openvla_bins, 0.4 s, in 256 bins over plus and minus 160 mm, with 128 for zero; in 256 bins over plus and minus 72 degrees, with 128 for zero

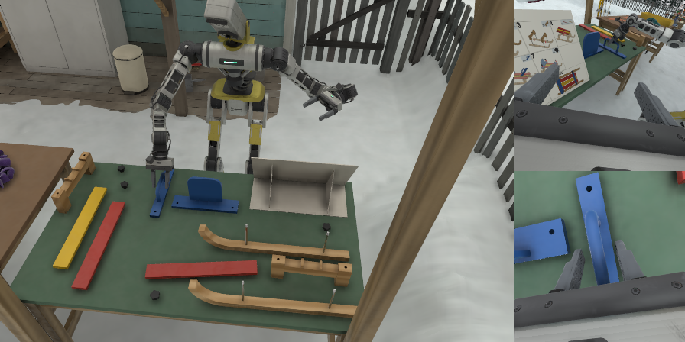R -419 61 1736, -5 96 27, -100 -7 3, 46. L 256 -271 1806, -85 47 -25, -51 -59 63, 110. Base. Camera 1318, 2 -72 -69

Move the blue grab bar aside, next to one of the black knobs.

128 128 128 128 128 128 13 128 128 128 128 128 128 255 128 128 128
